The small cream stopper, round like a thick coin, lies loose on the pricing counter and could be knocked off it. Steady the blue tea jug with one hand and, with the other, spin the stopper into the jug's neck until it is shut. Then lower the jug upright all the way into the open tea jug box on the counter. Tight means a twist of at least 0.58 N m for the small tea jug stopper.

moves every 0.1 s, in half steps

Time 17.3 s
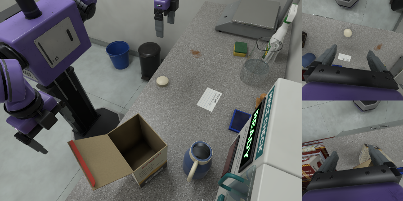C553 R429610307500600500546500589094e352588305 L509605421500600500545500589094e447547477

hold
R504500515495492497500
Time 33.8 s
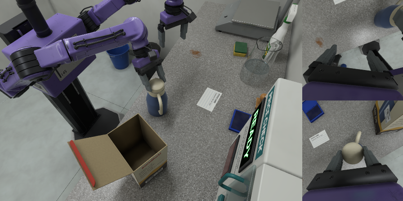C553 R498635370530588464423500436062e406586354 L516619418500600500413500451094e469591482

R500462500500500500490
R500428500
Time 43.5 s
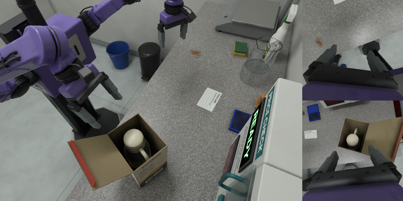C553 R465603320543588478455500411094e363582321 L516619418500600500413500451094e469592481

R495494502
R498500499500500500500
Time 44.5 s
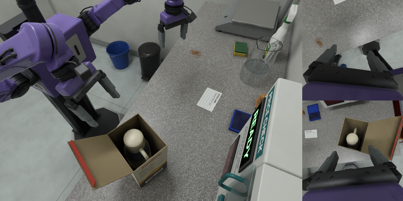C553 R464602320542588478455500411094e362582321 L516619418500600500413500451094e469592482

hold
hold
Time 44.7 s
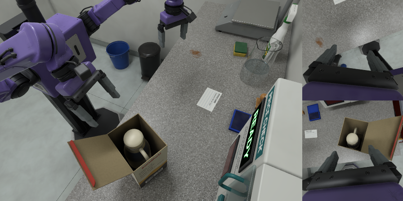C553 R464602320542588478455500411094e362582321 L516619418500600500413500451094e469592482

done
